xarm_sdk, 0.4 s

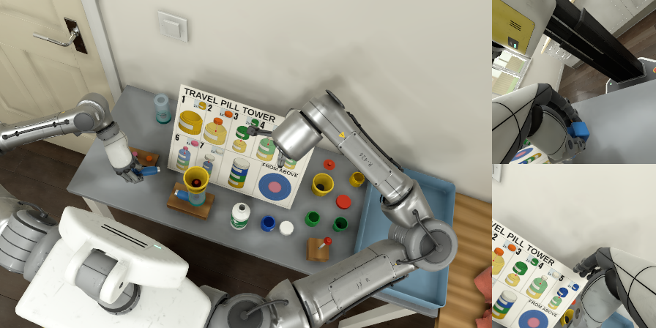R 536 -167 1195, 0 0 -100, 100 0 0, 104, tips 9 -10 133, 25 112 135, 7 113 135, -11 113 131. L 416 226 919, 21 -32 -93, 75 65 -6, 20, tips 16 -32 134, 25 -69 136, 7 -69 135, -11 -47 60. Camera -1 -180 2070, 45 8 -89, 36 -93 9
right.set_servo_cartesian([536.4, -166.6, 1194.9, -179.9, 0.1, 90.0])
right.set_gripper_position(850)
right.move_thumb(8.8, -9.9, 133.1)
right.move_index(24.9, 112.2, 134.9)
right.move_middle(6.5, 112.7, 135.3)
right.move_ring(-11.4, 113.1, 131.4)
left.set_servo_cartesian([416.4, 226.5, 919.0, -176.5, 21.9, 132.3])
left.set_gripper_position(168)
left.move_thumb(15.5, -32.2, 134.0)
left.move_index(25.1, -68.7, 135.6)
left.move_middle(6.8, -69.0, 134.8)
left.move_ring(-10.8, -47.1, 60.3)

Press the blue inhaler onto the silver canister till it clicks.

right.set_servo_cartesian([536.5, -166.5, 1194.8, -179.9, 0.1, 90.0])
left.set_servo_cartesian([399.6, 215.6, 886.9, -178.0, 35.5, 112.3])
left.set_gripper_position(48)
left.move_thumb(19.5, -72.2, 115.0)
left.move_index(22.1, -46.5, 126.7)
left.move_middle(5.8, -49.9, 125.8)
left.move_ring(-10.8, -47.0, 60.3)
